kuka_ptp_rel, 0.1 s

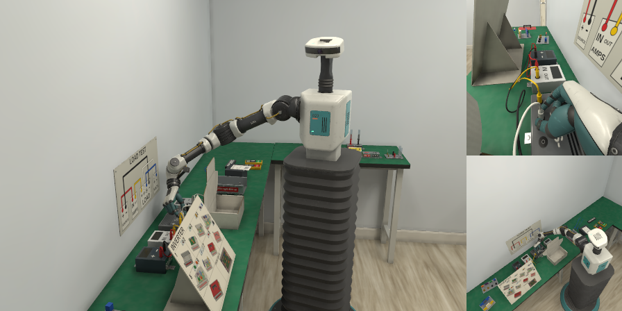R joints -9 64 62 122 -52 -32, 345 -555 86, 6 57 -82, 99 -14 -2, 8, tips 15 30 124, 15 63 126, 6 43 74, -10 40 65, -22 40 59. Torso joints 451. Base. Camera 1877 405 920, -87 -40 -30, -41 91 -1

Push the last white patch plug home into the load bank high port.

PTP_REL {A1 -2.44, A2 2.15, A3 2.33, A4 2.45, A5 1.44, A6 -0.31}
GRIP(8.5)
SET_little({little_x 0.9, little_y -1.1, little_z 0.6})
